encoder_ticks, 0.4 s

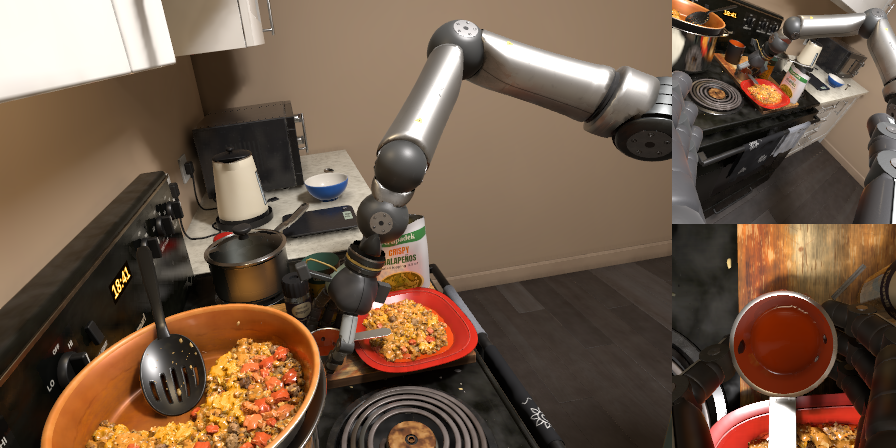R joints -33 122 7 98 -45 -3 -111, 560 -593 964, 36 -30 -88, -66 -75 -1, 60, tips 0 -40 145, 23 35 147, 0 38 147, -23 32 146. L joints 123 65 -124 117 13 42 -149, 485 65 1259, -1 -100 -7, -93 -1 36, 126, tips 0 76 145, 23 -74 147, 0 -74 147, -23 -74 147. Torso joints 716. Camera 974 -184 1425, -69 -60 -39, -61 78 -12
1676,3438,2127,3163,1530,2009,791,60,0,-40,145,23,35,147,0,38,147,-23,32,146,3449,2790,637,3381,2195,2527,356,126,0,76,145,23,-74,147,0,-74,147,-23,-74,147,716

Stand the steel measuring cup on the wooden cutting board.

1676,3438,2126,3163,1531,2009,790,63,0,-41,145,23,36,147,0,39,147,-23,33,146,3449,2790,637,3381,2195,2527,356,126,0,76,145,23,-74,147,0,-74,147,-23,-74,147,716
